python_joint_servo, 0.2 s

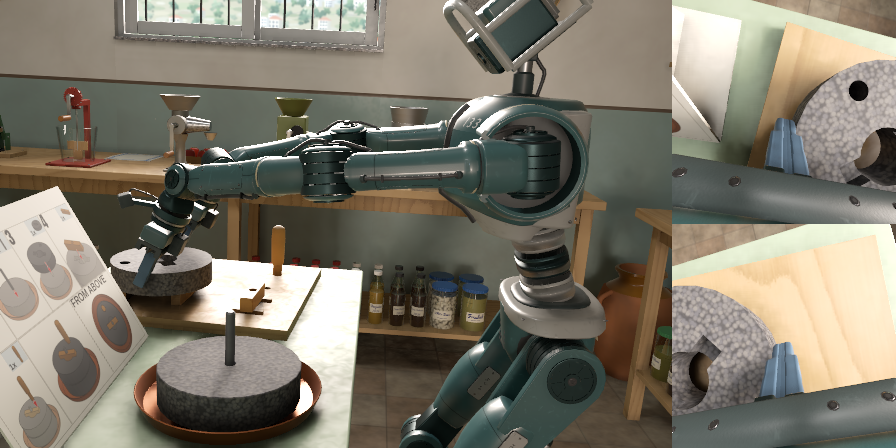R joints 85 4 -99 35 -100 60 -143, 709 -96 82, 42 0 -91, -1 -100 0, 0. L joints 85 8 -99 38 -99 59 -144, 709 122 80, 41 0 -91, 1 -100 0, 0. Torso joints 396. Base. Camera 266 1255 473, 7 -97 -22, -100 -9 5
right.servo_j([1.478, 0.071, -1.724, 0.616, -1.753, 1.043, -2.499])
right.gripper.move(0.000)
left.servo_j([1.483, 0.141, -1.734, 0.670, -1.735, 1.037, -2.520])
left.gripper.move(0.000)
torso.move(0.396)
base.move(0.000, 0.000, 0.000)

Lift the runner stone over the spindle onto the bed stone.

right.servo_j([1.472, 0.039, -1.717, 0.584, -1.744, 1.040, -2.504])
left.servo_j([1.478, 0.107, -1.729, 0.637, -1.729, 1.033, -2.526])
